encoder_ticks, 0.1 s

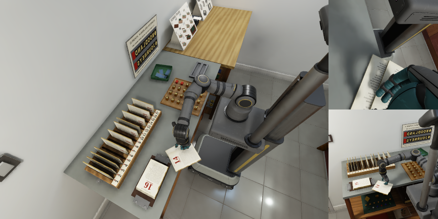R joints -6 78 86 93 110 -90 68, 306 357 39, 42 23 -88, -76 -45 -48, 22, tips 13 22 105, 18 57 106, 4 57 105. Torso joints 575. Base. Camera 206 701 887, 28 -52 -81, -90 -43 -4
1982,2930,3029,3104,3297,1026,2817,22,13,22,105,18,57,106,4,57,105,575,0,0,2048

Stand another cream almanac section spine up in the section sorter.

1912,2846,3016,3229,3205,1097,3122,22,13,22,105,18,57,106,4,57,105,575,0,0,2048
